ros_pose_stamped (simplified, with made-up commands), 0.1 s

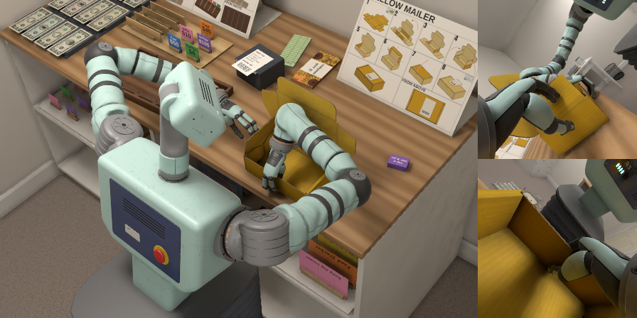R 399 2 815, 5 0 -100, -100 -2 -5, 0, tips 15 35 103, 20 45 103, 4 45 103. L 442 141 897, 2 -59 -81, 1 81 -59, 51, tips 12 -9 104, 17 -73 105, 3 -72 105. Base. Camera -508 -832 2230, 47 50 -72, 67 -74 -8
right_pose: {position: {x: 0.3993, y: 0.0024, z: 0.8151}, orientation: {x: -0.712, y: 0.701, z: -0.021, w: 0.018}}
right_gripper: {position: 0.0000}
right_thumb: {thumb_x: 0.0149, thumb_y: 0.0354, thumb_z: 0.1028}
right_index: {index_x: 0.0199, index_y: 0.0447, index_z: 0.1034}
right_middle: {middle_x: 0.0039, middle_y: 0.0449, middle_z: 0.1034}
left_pose: {position: {x: 0.4421, y: 0.1413, z: 0.8970}, orientation: {x: 0.002, y: 0.950, z: -0.311, w: 0.012}}
left_gripper: {position: 0.0506}
left_thumb: {thumb_x: 0.0123, thumb_y: -0.0090, thumb_z: 0.1040}
left_index: {index_x: 0.0172, index_y: -0.0729, index_z: 0.1050}
left_middle: {middle_x: 0.0034, middle_y: -0.0716, middle_z: 0.1051}
base: {forward: 0.0000, left: 0.0000, turn_left: 0.000}

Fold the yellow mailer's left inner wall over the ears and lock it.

right_pose: {position: {x: 0.3995, y: 0.0016, z: 0.8080}, orientation: {x: -0.712, y: 0.701, z: -0.020, w: 0.017}}
right_thumb: {thumb_x: 0.0172, thumb_y: 0.0591, thumb_z: 0.0901}
right_index: {index_x: 0.0164, index_y: 0.0309, index_z: 0.0966}
right_middle: {middle_x: 0.0040, middle_y: 0.0392, middle_z: 0.1009}
left_pose: {position: {x: 0.4430, y: 0.1234, z: 0.8904}, orientation: {x: -0.008, y: 0.944, z: -0.328, w: 0.041}}
left_gripper: {position: 0.0573}
left_thumb: {thumb_x: 0.0124, thumb_y: -0.0067, thumb_z: 0.1040}
left_index: {index_x: 0.0178, index_y: -0.0777, index_z: 0.1049}
left_middle: {middle_x: 0.0034, middle_y: -0.0738, middle_z: 0.1051}
base: {forward: 0.0001, left: 0.0000, turn_left: 0.000}
